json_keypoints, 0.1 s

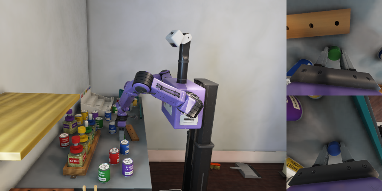R 337 -558 16, 0 1 -100, -85 52 0, 39. L 419 0 15, 0 0 -100, 13 99 0, 39. Base. Camera 476 1222 627, -15 -95 -26, -99 14 4
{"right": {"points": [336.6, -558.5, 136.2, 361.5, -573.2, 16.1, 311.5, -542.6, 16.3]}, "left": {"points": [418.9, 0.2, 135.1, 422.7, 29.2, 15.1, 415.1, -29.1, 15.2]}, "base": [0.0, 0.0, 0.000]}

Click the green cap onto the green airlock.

{"right": {"points": [336.7, -558.6, 139.1, 357.3, -570.5, 19.0, 316.1, -545.4, 19.2]}, "left": {"points": [419.0, -0.1, 139.0, 422.2, 23.8, 19.0, 415.9, -24.3, 19.1]}, "base": [-0.1, 0.0, 0.000]}
